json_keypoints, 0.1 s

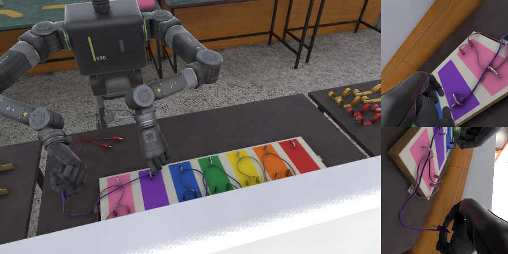R 705 -173 109, 79 -36 -50, 42 91 0, 1, tips 19 34 106, 19 55 108, 7 45 66, -10 42 59, -22 40 53. L 623 80 58, 0 13 -99, -100 -1 0, 12, tips 18 -28 106, 17 -66 108, 6 -44 74, -10 -40 66, -21 -39 59. Base. Camera 1253 37 748, -74 19 -65, 26 97 -1
{"right": {"points": [610.9, -129.7, 169.1, 701.1, -182.4, 109.2, 709.7, -163.6, 109.2], "thumb": [18.5, 34.5, 106.4], "index": [18.6, 55.4, 108.2], "middle": [6.6, 44.7, 65.8], "ring": [-9.7, 41.8, 59.0], "little": [-21.7, 40.4, 53.5]}, "left": {"points": [623.0, 64.3, 176.9, 607.2, 80.0, 57.9, 639.3, 80.2, 58.0], "thumb": [17.5, -27.7, 106.2], "index": [17.3, -66.1, 107.7], "middle": [6.4, -43.5, 73.8], "ring": [-9.8, -40.5, 65.5], "little": [-21.2, -39.1, 59.2]}, "base": [0.0, 0.0, 0.000]}

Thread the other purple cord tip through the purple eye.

{"right": {"points": [611.3, -129.6, 168.9, 701.7, -182.0, 109.0, 710.1, -163.5, 108.9], "thumb": [18.8, 38.9, 104.5], "index": [19.0, 52.1, 106.2], "middle": [6.6, 44.7, 65.4], "ring": [-9.8, 41.9, 58.6], "little": [-21.2, 40.4, 53.2]}, "left": {"points": [622.2, 91.8, 177.2, 605.7, 87.7, 57.2, 639.2, 87.9, 57.3], "thumb": [17.5, -26.7, 106.3], "index": [17.0, -66.3, 107.8], "middle": [6.4, -43.6, 74.0], "ring": [-9.8, -40.5, 66.1], "little": [-21.0, -39.2, 59.7]}, "base": [0.0, 0.1, 0.000]}
